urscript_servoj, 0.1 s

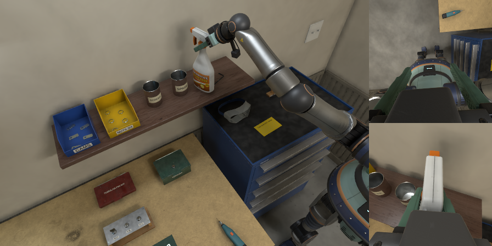R joints 131 14 71 59 67 65 168, 334 -746 1445, 19 -74 -64, -97 -25 0, 33. L joints 160 -3 -108 54 -20 115 -118, 284 -22 1457, 0 0 -100, 0 -100 0, 80. Torso joints 448. Camera 755 -1 1973, -25 -61 -75, -88 47 -8
servoj([2.2814, 0.2434, 1.2307, 1.0255, 1.1754, 1.1393, 2.9391]) # right
rq_move(151) # right
servoj([2.7842, -0.0557, -1.8918, 0.9345, -0.3566, 2.0097, -2.0674]) # left
rq_move(0) # left
set_torso([0.448])

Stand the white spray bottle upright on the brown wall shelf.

servoj([2.2635, 0.2385, 1.2397, 1.0575, 1.1851, 1.1197, 2.9325]) # right
rq_move(179) # right
servoj([2.7861, -0.0486, -1.8915, 0.9445, -0.3562, 2.0066, -2.0661]) # left
